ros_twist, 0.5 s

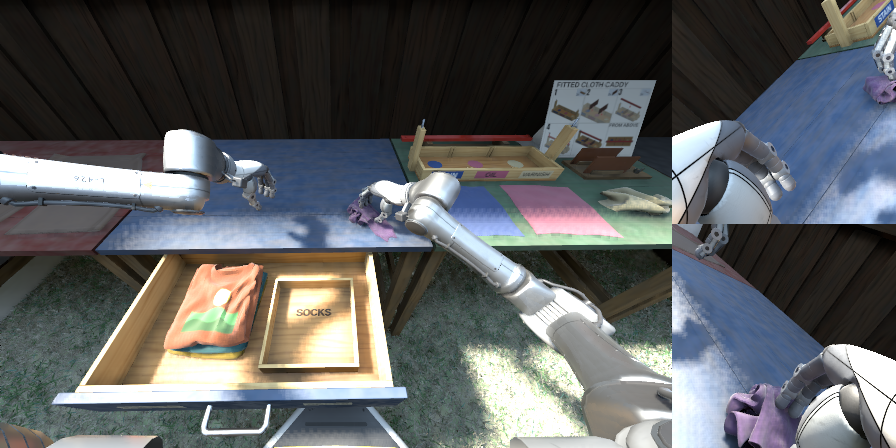R 655 -106 833, 21 23 -95, 77 56 30, 49, tips 13 19 134, 25 84 135, 6 84 135, -11 84 132. L 622 201 908, 10 -4 -99, -93 36 -10, 35, tips 14 -25 135, 25 -76 136, 6 -76 135, -12 -77 132. Base. Head 0 45. Camera 136 1 1301, 70 0 -71, 0 -100 0

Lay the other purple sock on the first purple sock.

right_twist: {linear: {x: 0.003, y: 0.003, z: -0.004}, angular: {x: 0.01, y: -0.03, z: 0.00}}
right_gripper: {position: 0.035}
right_thumb: {thumb_x: 0.004, thumb_y: 0.021, thumb_z: 0.000}
right_index: {index_x: 0.000, index_y: -0.010, index_z: 0.000}
right_middle: {middle_x: 0.000, middle_y: -0.015, middle_z: 0.000}
right_ring: {ring_x: 0.000, ring_y: -0.011, ring_z: 0.000}
left_twist: {linear: {x: 0.000, y: 0.000, z: 0.000}, angular: {x: 0.00, y: 0.00, z: 0.00}}
left_gripper: {position: 0.035}
left_thumb: {thumb_x: 0.000, thumb_y: 0.000, thumb_z: 0.000}
left_index: {index_x: 0.000, index_y: 0.000, index_z: 0.000}
left_middle: {middle_x: 0.000, middle_y: 0.000, middle_z: 0.000}
left_ring: {ring_x: 0.000, ring_y: 0.000, ring_z: 0.000}
cmd_vel: {linear: {x: 0.000, y: 0.000}, angular: {z: 0.000}}
head: {pan: 0.00, tilt: 0.00}
